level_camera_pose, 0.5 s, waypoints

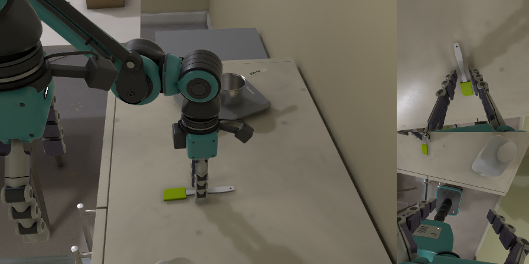R -167 380 341, 0 100 0, 9 0 -100, 116. L 6 648 597, 0 100 0, 14 0 -99, 31. Camera 668, 0 65 76, 100 -1 0
R458595335500600500509500400116 L501662399500600500514500401031

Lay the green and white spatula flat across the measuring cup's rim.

L501663399499600500514500401000
